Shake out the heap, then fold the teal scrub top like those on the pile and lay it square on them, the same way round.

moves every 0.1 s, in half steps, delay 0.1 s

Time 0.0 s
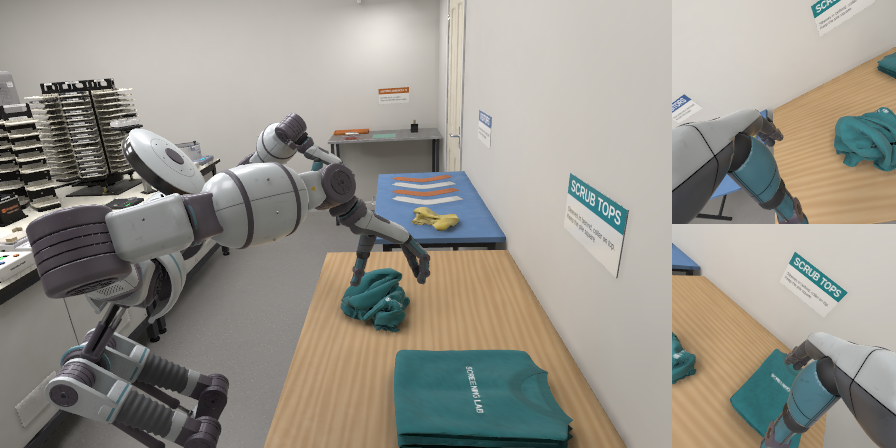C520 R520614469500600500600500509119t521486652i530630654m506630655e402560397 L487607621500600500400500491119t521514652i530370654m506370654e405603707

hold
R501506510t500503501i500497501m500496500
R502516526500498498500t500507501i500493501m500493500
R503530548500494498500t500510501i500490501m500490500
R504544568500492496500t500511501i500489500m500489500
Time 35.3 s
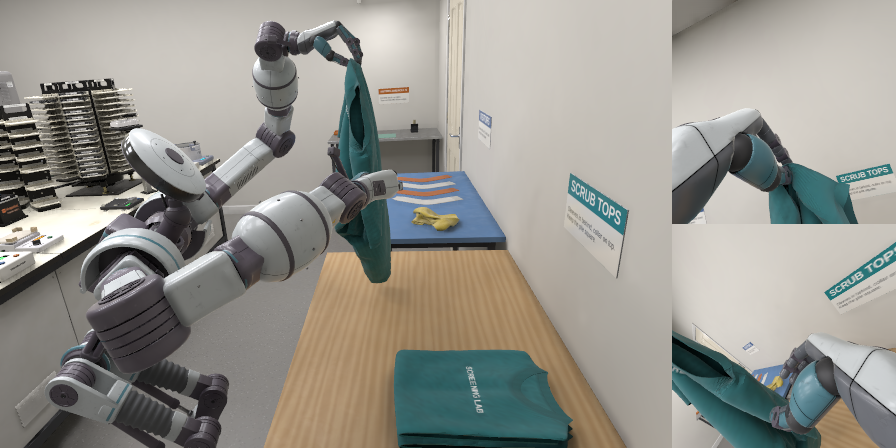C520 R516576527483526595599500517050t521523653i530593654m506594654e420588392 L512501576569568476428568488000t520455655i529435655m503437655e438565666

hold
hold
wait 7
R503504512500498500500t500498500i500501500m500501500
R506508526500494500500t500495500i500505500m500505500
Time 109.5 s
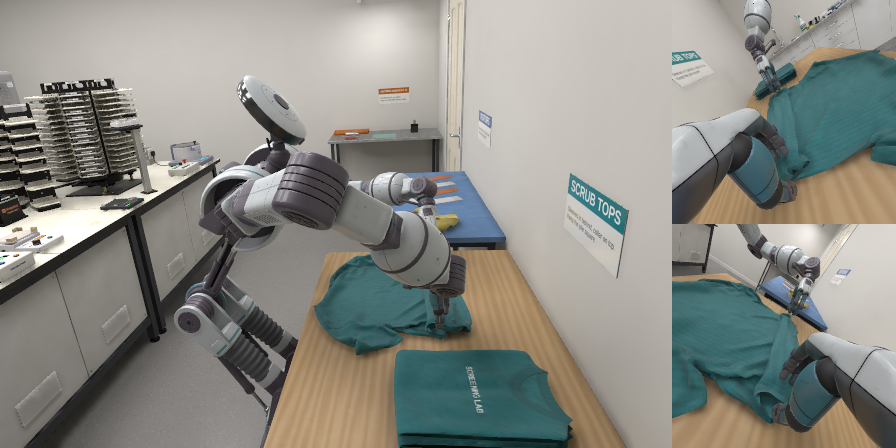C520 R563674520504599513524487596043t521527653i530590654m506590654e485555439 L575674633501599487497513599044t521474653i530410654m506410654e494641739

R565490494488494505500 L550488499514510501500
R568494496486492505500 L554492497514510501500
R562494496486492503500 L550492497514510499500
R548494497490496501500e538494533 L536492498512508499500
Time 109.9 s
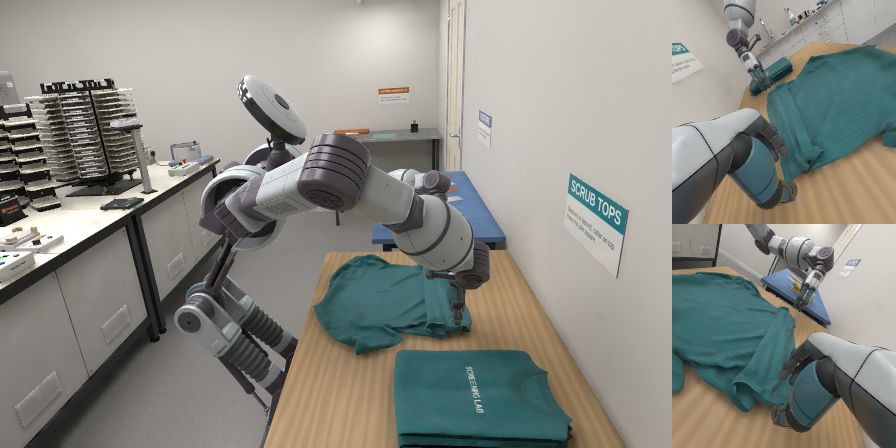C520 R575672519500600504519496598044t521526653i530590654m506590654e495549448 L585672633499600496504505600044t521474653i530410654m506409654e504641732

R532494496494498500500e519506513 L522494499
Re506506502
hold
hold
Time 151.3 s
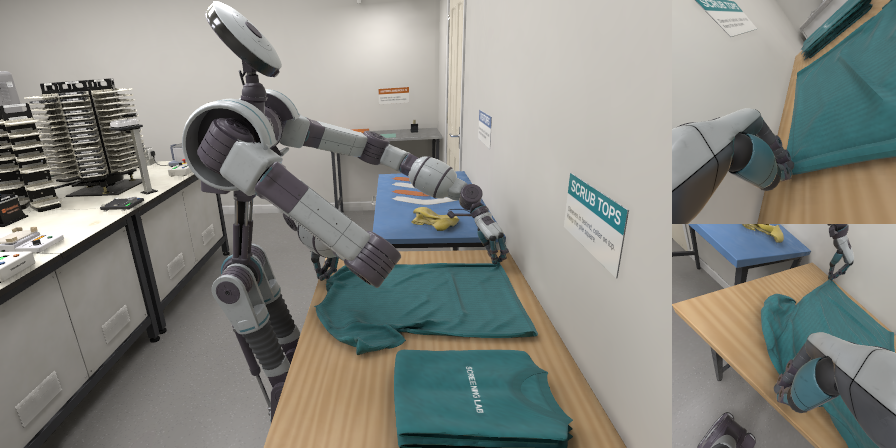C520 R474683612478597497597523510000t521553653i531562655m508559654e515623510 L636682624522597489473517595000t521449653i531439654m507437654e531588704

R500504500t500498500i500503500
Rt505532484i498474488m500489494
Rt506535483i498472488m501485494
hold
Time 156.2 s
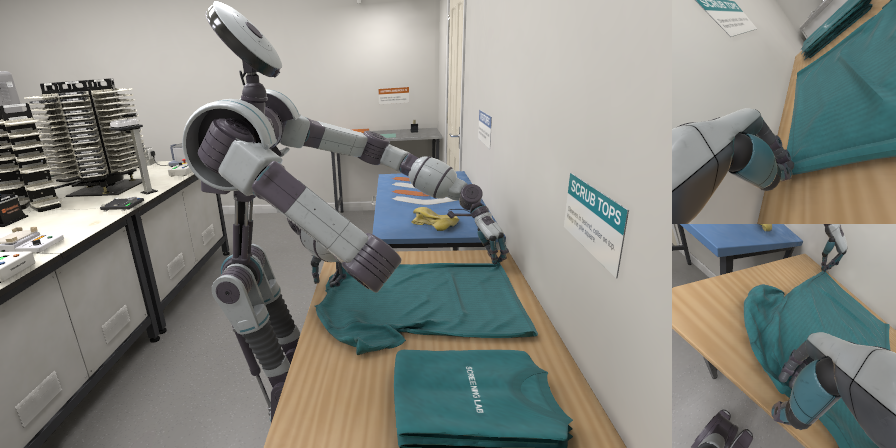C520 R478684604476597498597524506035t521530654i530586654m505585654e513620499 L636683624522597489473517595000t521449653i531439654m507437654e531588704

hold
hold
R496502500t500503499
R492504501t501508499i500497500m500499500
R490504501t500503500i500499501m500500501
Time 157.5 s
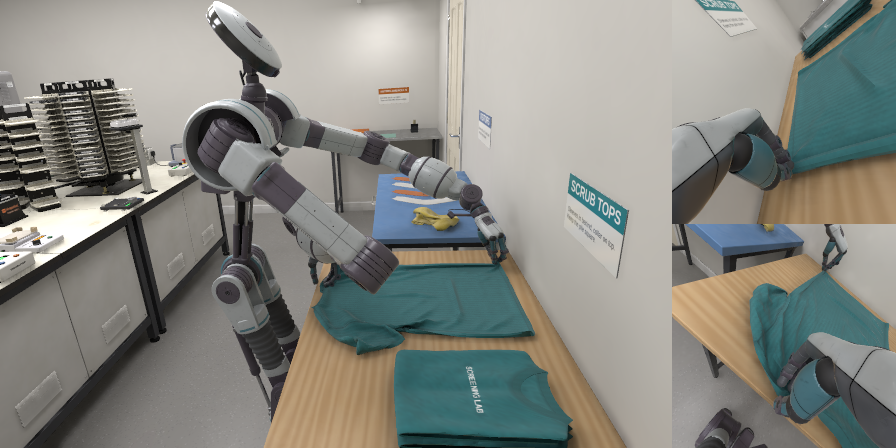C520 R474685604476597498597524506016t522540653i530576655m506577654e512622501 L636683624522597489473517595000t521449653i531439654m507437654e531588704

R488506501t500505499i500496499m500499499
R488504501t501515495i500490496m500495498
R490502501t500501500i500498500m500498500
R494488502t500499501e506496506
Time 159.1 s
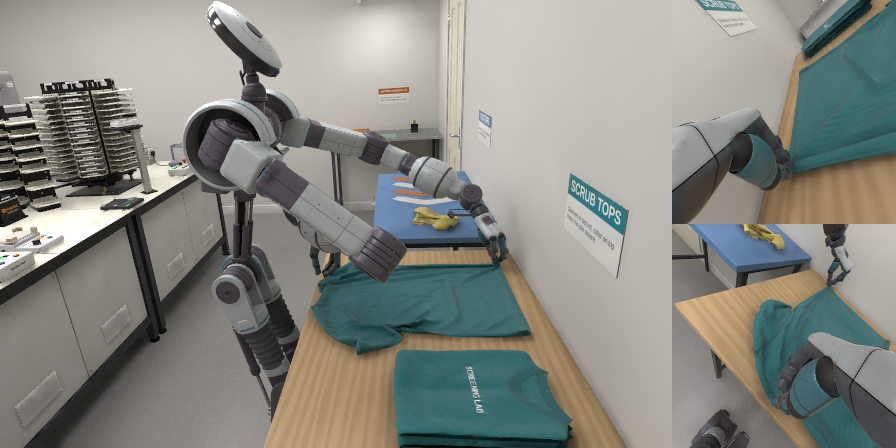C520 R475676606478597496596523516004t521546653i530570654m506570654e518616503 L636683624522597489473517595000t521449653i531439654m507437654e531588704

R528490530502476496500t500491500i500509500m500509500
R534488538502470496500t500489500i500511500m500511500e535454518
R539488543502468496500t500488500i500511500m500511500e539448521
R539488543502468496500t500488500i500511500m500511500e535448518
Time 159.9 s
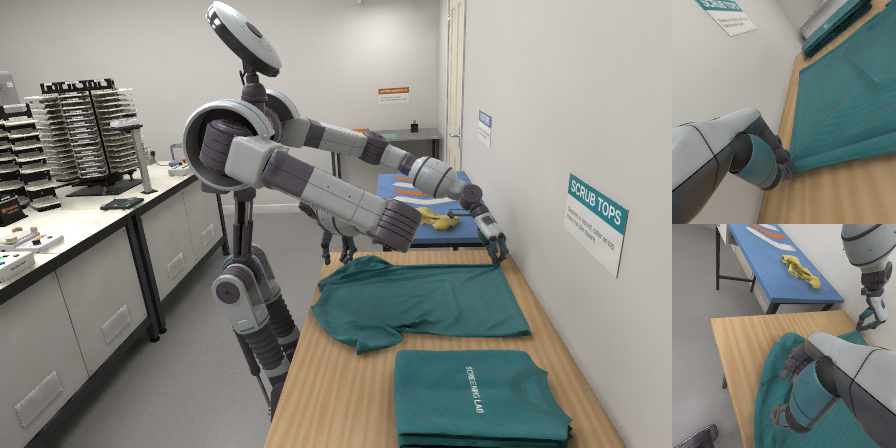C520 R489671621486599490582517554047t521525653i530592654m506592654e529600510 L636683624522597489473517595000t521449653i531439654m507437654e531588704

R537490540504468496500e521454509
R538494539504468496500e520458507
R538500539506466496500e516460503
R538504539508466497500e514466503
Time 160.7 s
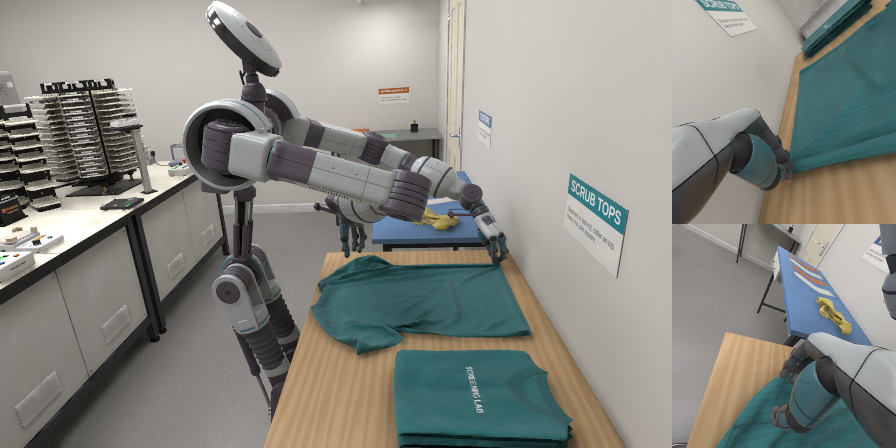C520 R504671637495600493550509586048t521524653i530592654m506593654e537583515 L636682624523597489473517595000t521449653i531439654m507437654e531588704

R538506537508468497500
R538506537506466496500
R536506536506466498500e511474521
R536506536506468498500e505486516
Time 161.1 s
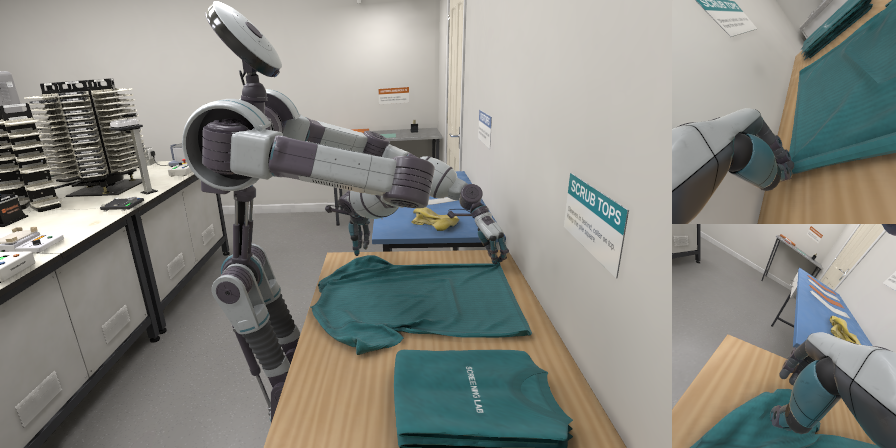C520 R512672645499600496528504596048t521524653i530592654m506593654e540576519 L636683624522597489473517595000t521449653i531439654m507437654e531588704

R528506530506474498500e505490514
R523502522506482498500e507480518
R511502511504490500500e505486510
hold
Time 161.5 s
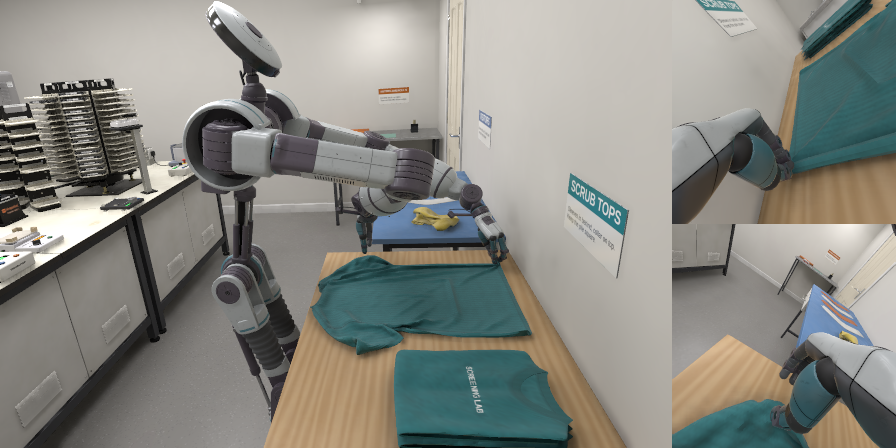C520 R517673651500600499512501599048t521524653i530592654m506593654e541572523 L636683624522597489473517595000t521449653i531439654m507437654e531588704

hold
hold
hold
R500512498
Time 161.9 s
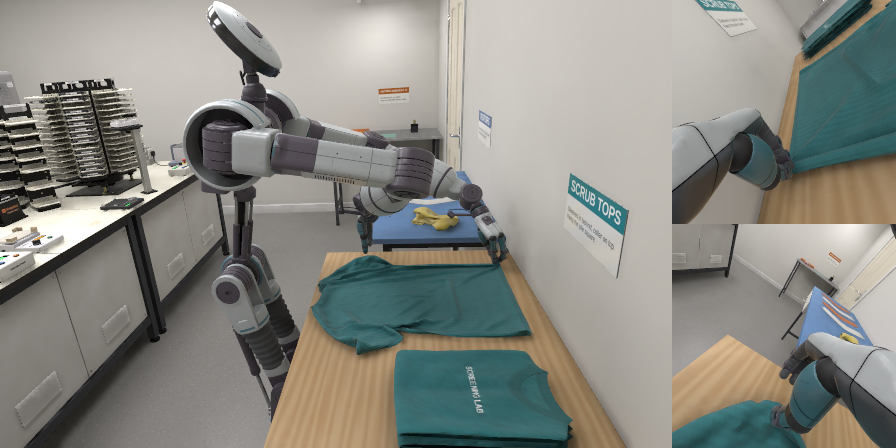C520 R517673651500600500511500599048t521524653i530592654m506593654e542571523 L636683624522597489473517595000t521449653i531439654m507437654e531588704

R502524496
R502538494
R502544494e487550489
R500544496e481564483
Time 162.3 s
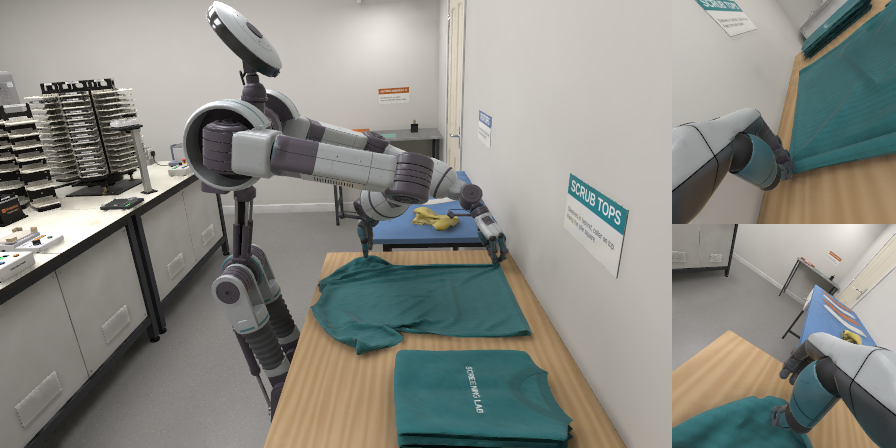C520 R518678650500600500511500599048t521524653i530592654m506593654e541575523 L636683624522597489473517595000t521449653i531439654m507437654e531588704

R500538496
R500528498
R500520500
hold
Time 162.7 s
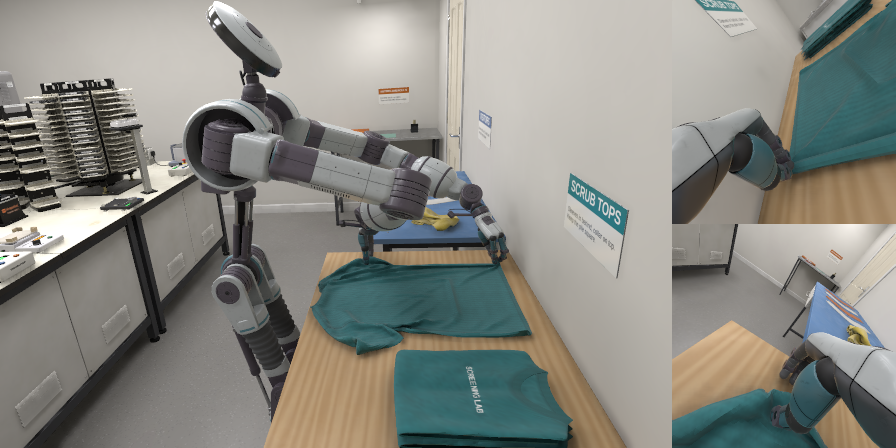C520 R518685649499600500511500599048t521524653i530592654m506593654e538584521 L636682624522597489473517595000t521449653i531439654m507437654e531588705

R500504500
hold
hold
hold
Rt501501500
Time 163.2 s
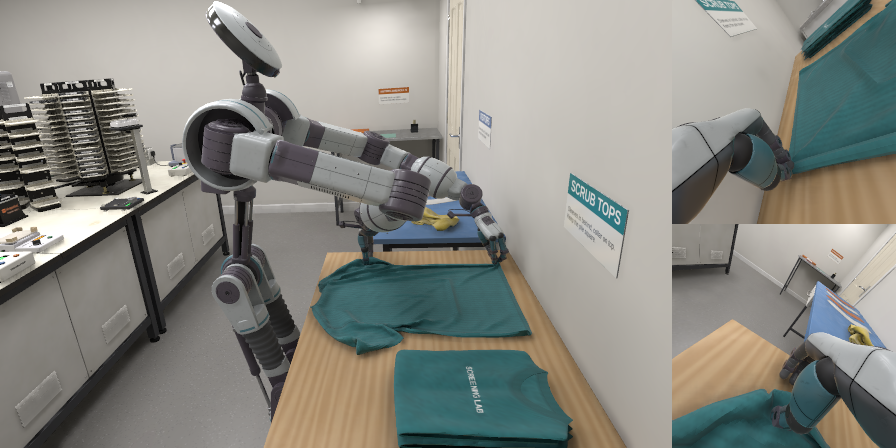C520 R518686649500600499511501599048t521524653i530592654m506593654e538585521 L636683624522597489473517595000t521449653i531439654m507437654e531588704

Rt501505500i500497500m500496500
Ri500496500
R500504498m500496500
Rt500504500i500496500m500496500
Rt500504500i500496500m500496500
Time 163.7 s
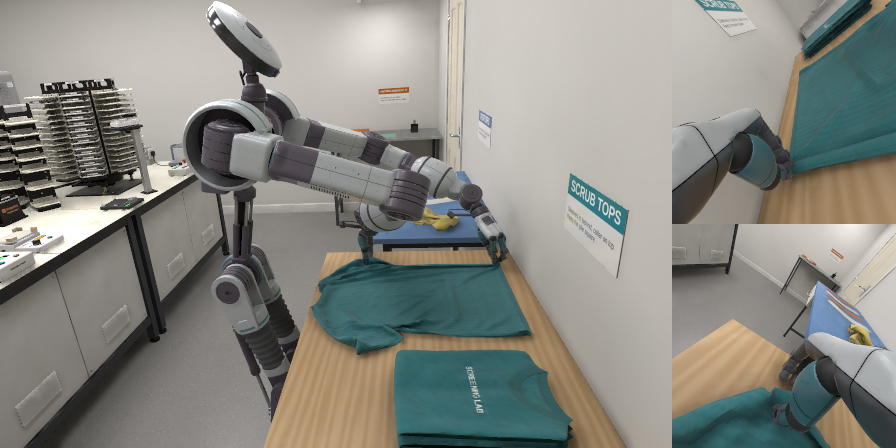C520 R518686649500600499511501599041t521527653i530589654m506588654e538585521 L636683624522597489473517595000t521449653i531439654m507437654e531588704

Rm500496500
Rt501504500i500496500m500496500
Rt501505500i500496500m500496500
Rm500496500
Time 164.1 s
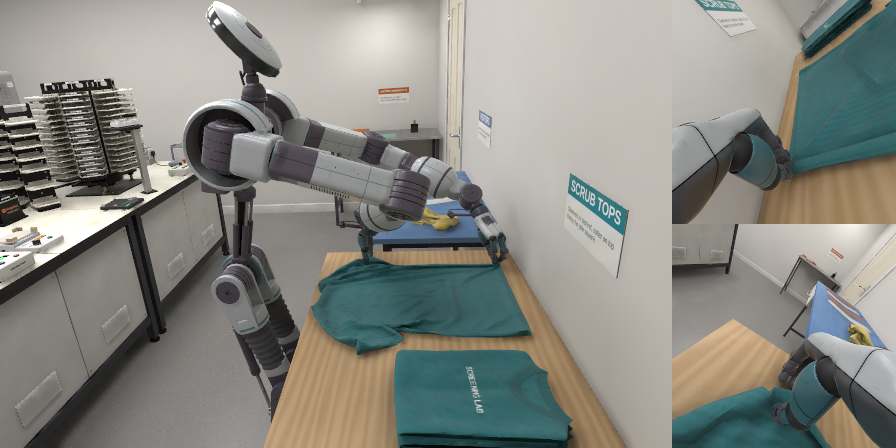C520 R518686649500600499511501599035t521528653i530584654m506583654e538585521 L636683624522597489473517595000t521449653i531439654m507437654e531588704

Rt501505500i500496500m500496500
Rt500505500i500496500m500496500
Rt500505500m500496500
Rt500506500i500496500m500496500
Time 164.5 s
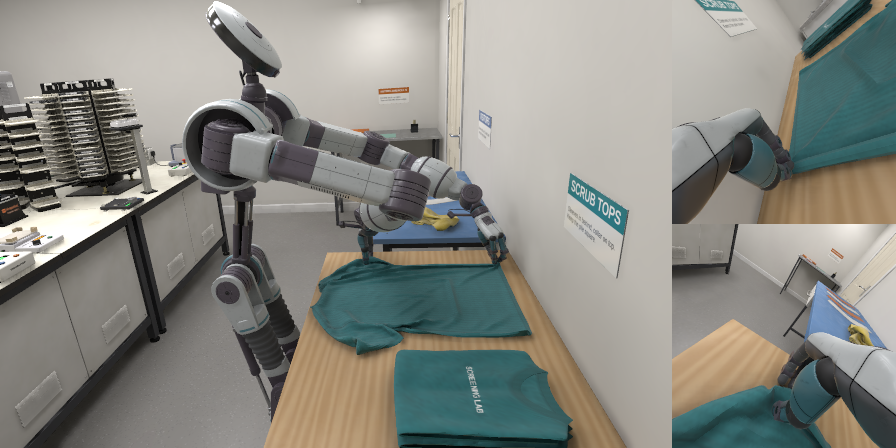C520 R518686649500600499511501599027t521532653i530579654m506579654e538585521 L636683624522597489473517595000t521449653i531439654m507437654e531588704

Rt501506499i500496500m500496500
Rt501506499i500496500m500496500
Rt501506500i500496500m500496500
Ri500496500m500496500
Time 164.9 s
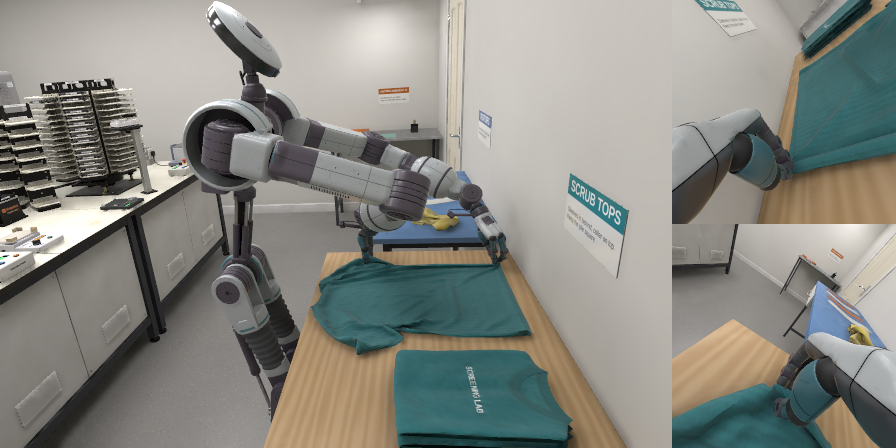C520 R518686649500600499511501599018t521536653i530575654m506574654e538585521 L636683624522597489473517595000t521449653i531439654m507437654e531588704

Rt500504500i500496500m500495500
Rt500506500i500496500m500495500
Rt500507499i500496500m500495500
Ri500496500m500495500
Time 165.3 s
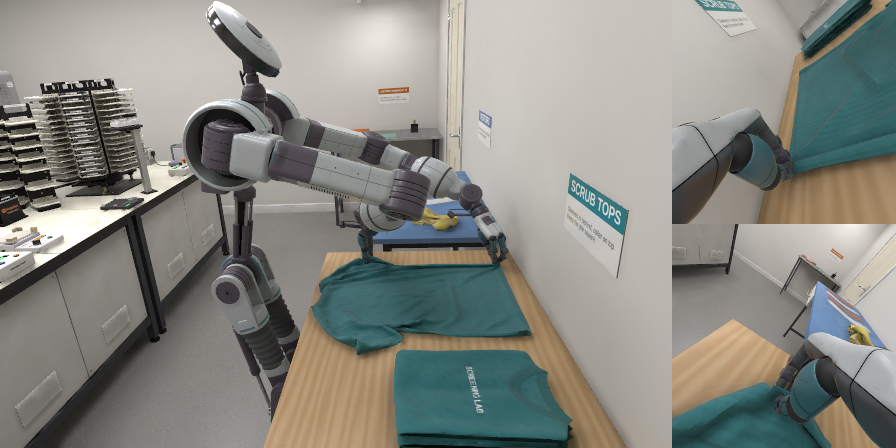C520 R518686649500600499511501599009t521540654i530570654m506568654e538585521 L636683624522597489473517595000t521449653i531439654m507437654e531588704

Rt501501499i500495500m500495500
Rt501499500i500495500m500495500
Ri500495500m500495500
Ri500494499
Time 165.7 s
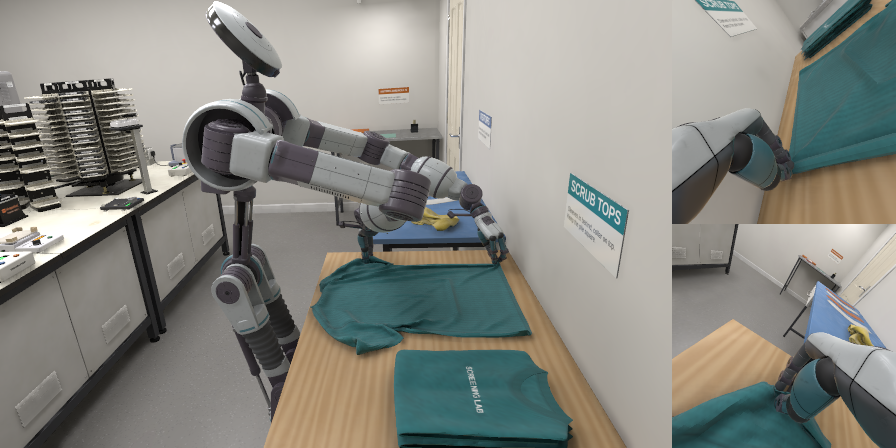C520 R518686649500600499511501599002t521541653i530565655m506563655e538585521 L636683624522597489473517595000t521449653i531439654m507437654e531588704

Rt501511497i499493497m500497498
Rt503525492i499485493m500493495
Rt505537485i498479489m501489493
Rt505536485m501489494
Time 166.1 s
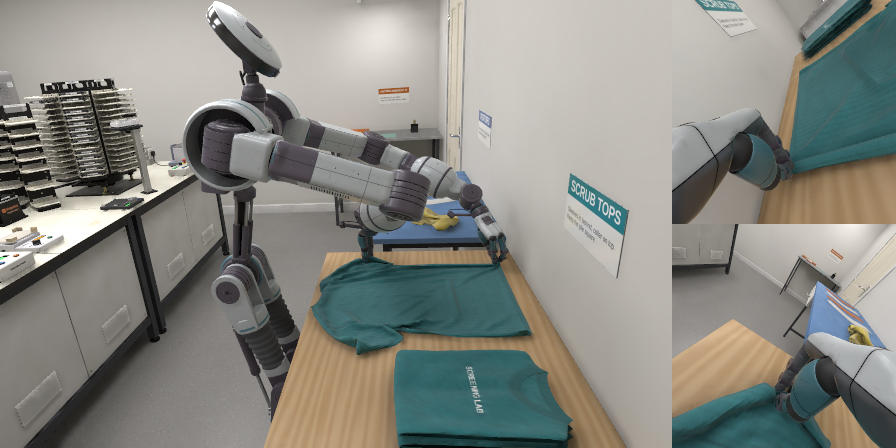C520 R518686649500600500511501599000t521544653i530562654m506560654e538585521 L636683624522597489473517595000t521449653i531439654m507437654e531588704

hold
R500504500i497478489
R500504498i497477489m501489494
Rt504535485
R500504498
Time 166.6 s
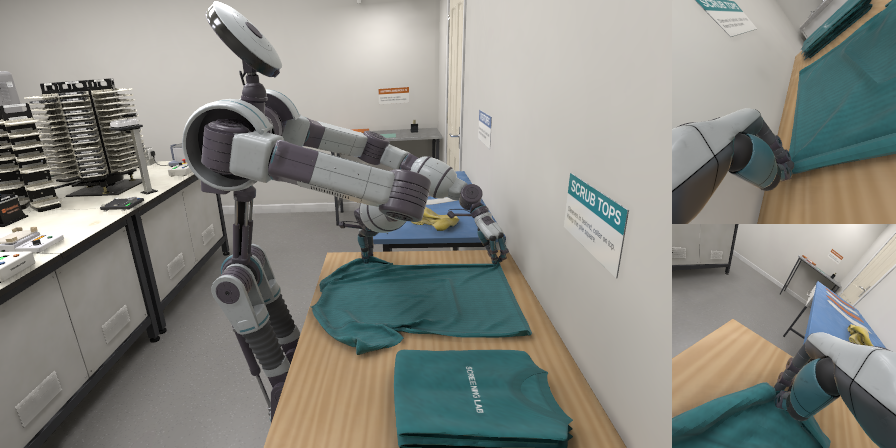C520 R518686649500600500511500599000t521545653i531562654m507560654e538585520 L636683624522597489473517595000t521449653i531439654m507437654e531588704

hold
R500504496
hold
R500504496
R500504496
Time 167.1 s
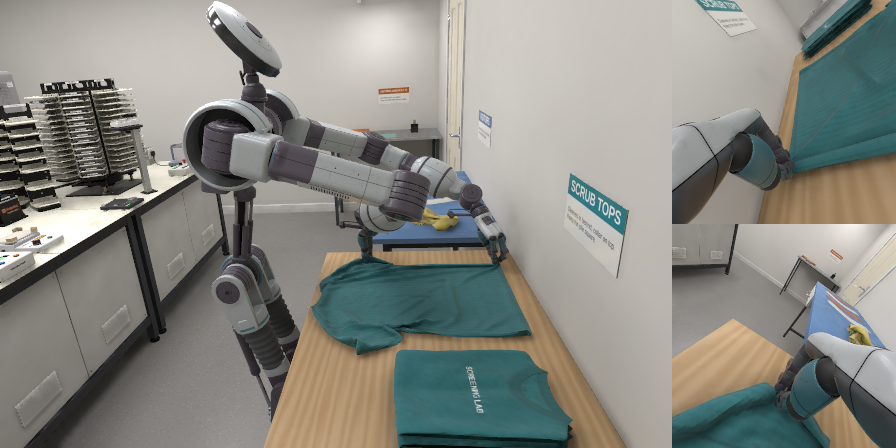C520 R518686649500600500511500599000t521545653i530562654m508560654e538585520 L636683624522597489473517595000t521449653i531439654m507437654e531588704

hold
R500504496
hold
R500504496
R500504496
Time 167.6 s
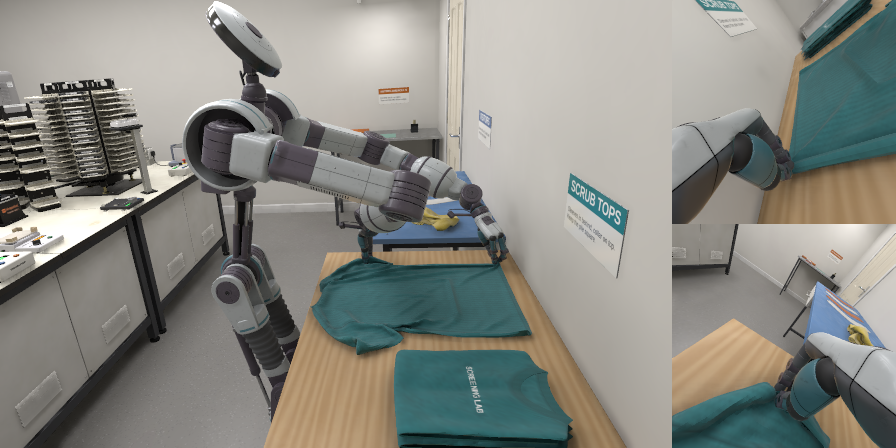C520 R518686648500600500511500599000t521545653i530562654m508560654e538585520 L636683624522597489473517595000t521449653i531439654m507437654e531588704

hold
R500504496
hold
R500504496
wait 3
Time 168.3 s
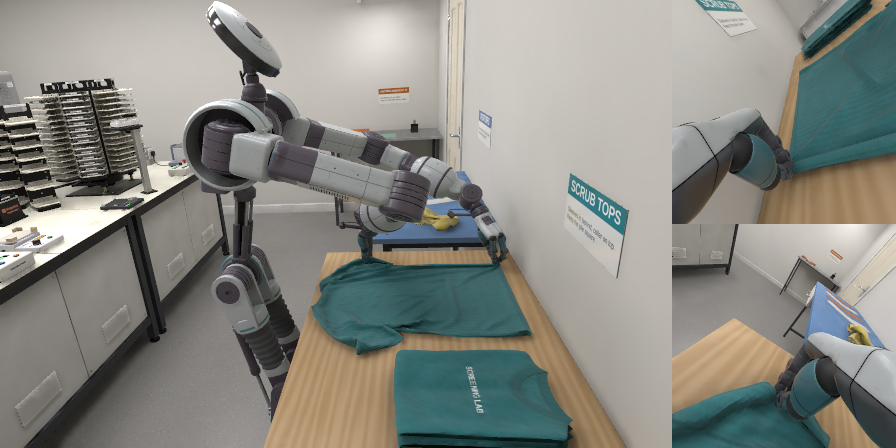C520 R518686648500600500511500599000t521545653i530562654m508560654e538585519 L636683624522597489473517595000t521449653i531439654m507437654e531588704

R500500502
R498492504
R497484510
R497476516
R495480522
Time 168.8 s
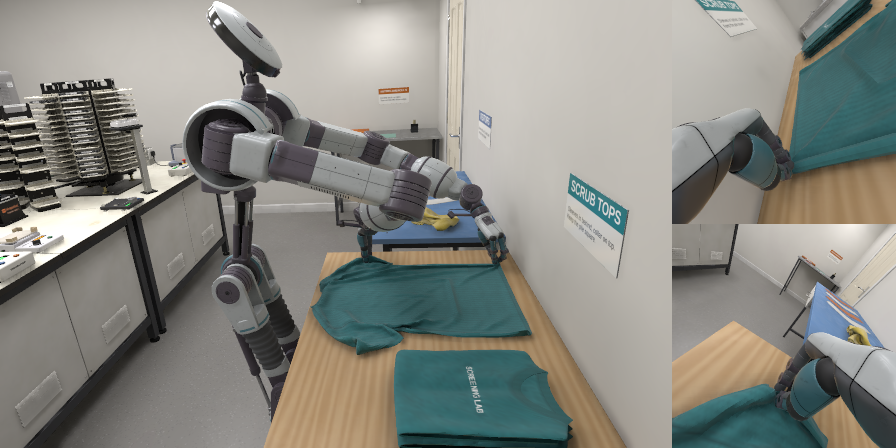C520 R517684649500600500511500599000t521545653i530562654m508560654e538584520 L636683624522597489473517595000t521449653i531439654m507437654e531588704

R490488525
R490496523
R493498518
hold
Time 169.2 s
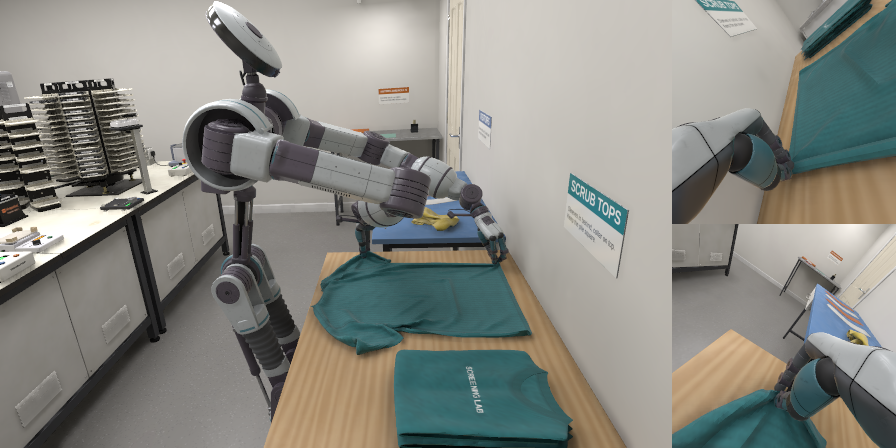C520 R516681654500600500511500599000t521544653i530562654m508560654e539584523 L636683624522597489473517595000t521449653i531439654m507437654e531588704

R498500504
hold
hold
hold
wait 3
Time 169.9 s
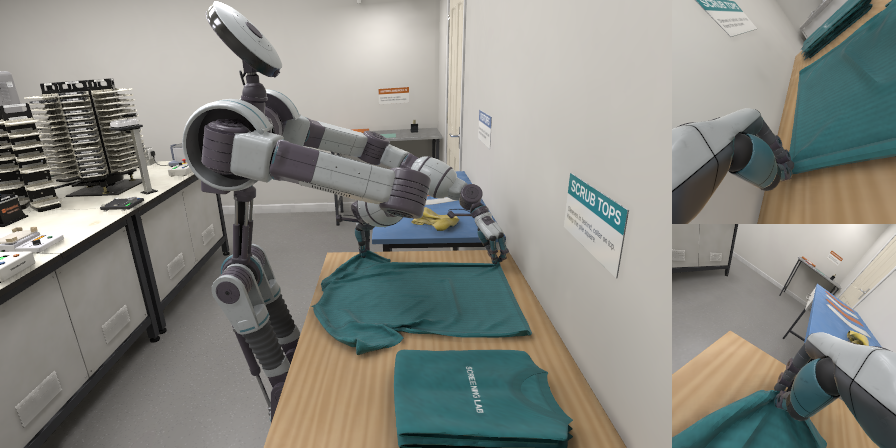C520 R515681654500600500511500599000t521544653i530562654m508560654e538584525 L636683624522597489473517595000t521449653i531439654m507437654e531588704

R500484496502500500500 L498490498502500500500
R500468494504500498500 L498480496504498502500
R499454488506500498500e500478470 L499472492506498502500
R497454482508500499500e500478464 L499476488508498503500
R496454472508500501500 L497476482508500503500
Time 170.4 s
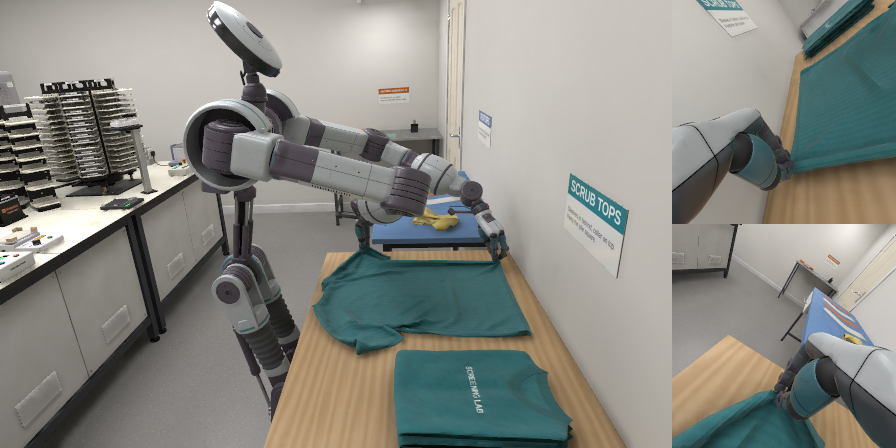C520 R515676653500600502511498599000t521544653i530562654m508560654e539582521 L636679623521597491472515595000t521449653i531439654m507437654e532584705

R494454464508500501500 L497476480508498503500
R497452454508500499500 L498474474508498503500
R496452444510500499500 L498472466508498503500e523452479
R490458431510500501500 L495478460510500505500
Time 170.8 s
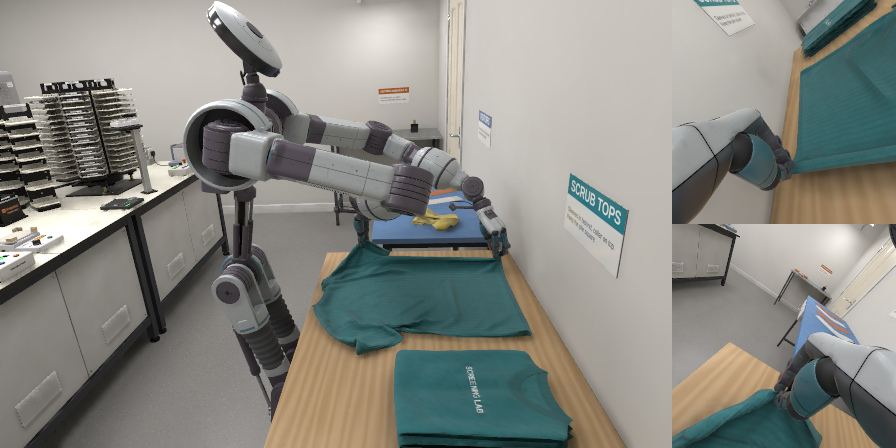C520 R515666647501600508511492599000t521545653i530562654m508560654e538578510 L636674619520598496471509595000t521449653i531439654m507437654e535577704

R489460421510500501500 L495478454510498505500
R490466411510500499500 L493482447510498503500
R490472405510500499500e455476389 L492486445510498503500
R488482399510500501500 L492488441510498503500
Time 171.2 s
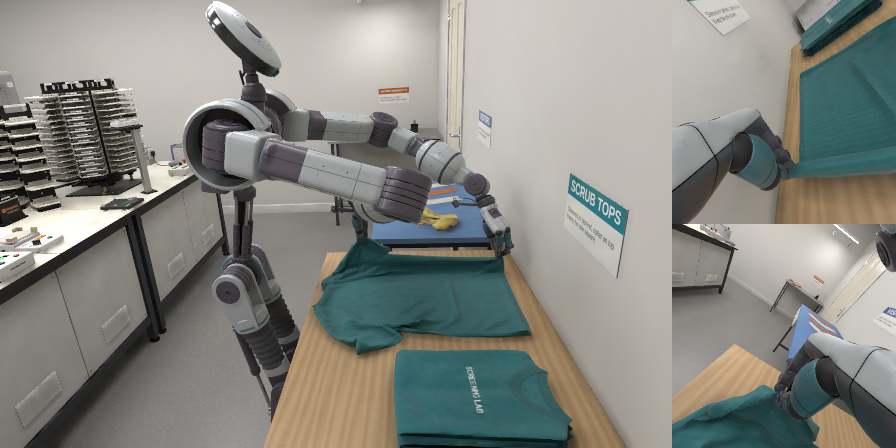C520 R513658632502599515511484598000t521545653i530562654m508560654e531576490 L635670611518598503470503595000t521449653i531439654m507437654e540568698

R489488395510500501500 L494492439510498505500e532460442
R487500395510500501500 L494498439510498505500e530466438
R487506395508500499500 L494500441512498503500
R488516401508500501500 L493508447512498503500
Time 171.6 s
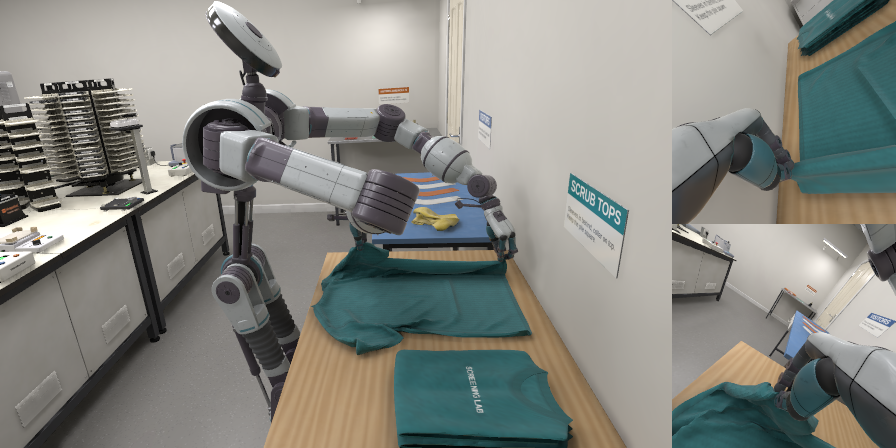C520 R511655611503597523511477597000t521545653i530562654m508560654e518571466 L633668599515598510468496595000t521449653i531439654m507437654e547561687

R490524407510500501500 L495512452510500503500
R489532415510500501500 L495516456510498503500
R491536425508500499500 L494518462508498503500
R495524454 L498510474
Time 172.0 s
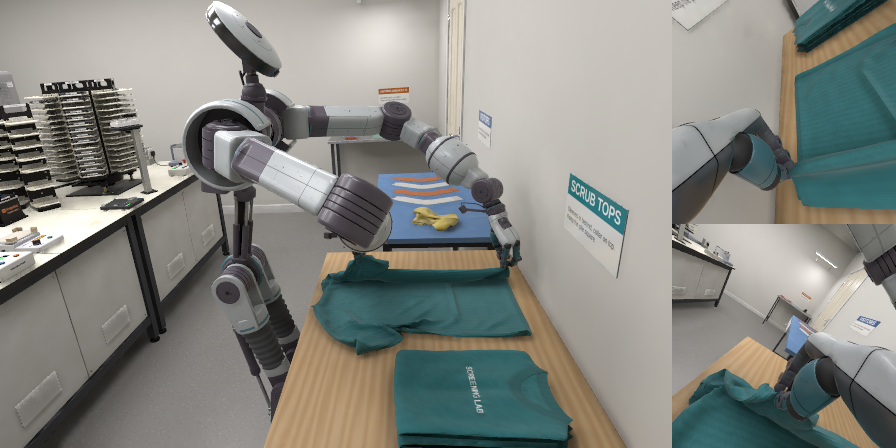C520 R509659592503595530511470595000t521545653i530562654m508560654e502569447 L632671589513598517467488594000t521449653i531439654m507437654e551558675

L499506490502500500500e505496482
L500502502
R502500504
hold
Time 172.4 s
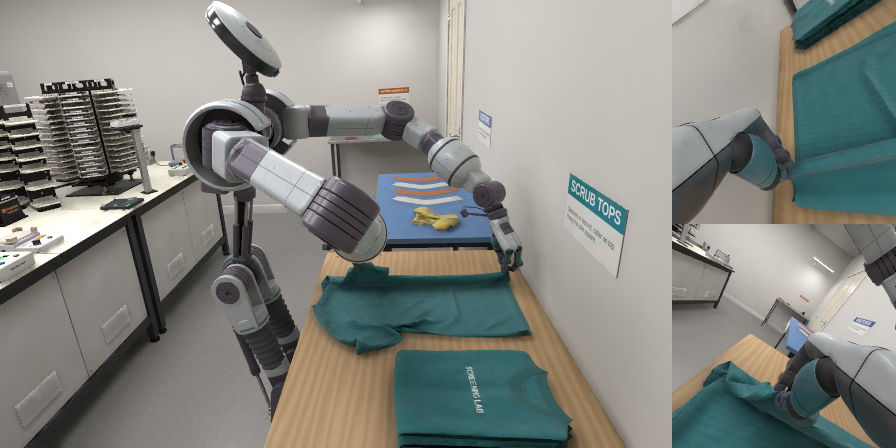C520 R508662586504595532511468594000t521545653i530562654m508560654e497568443 L632672586513597520467485593000t521449653i531439654m507437654e552557671

L500500498
hold
R500500498
hold
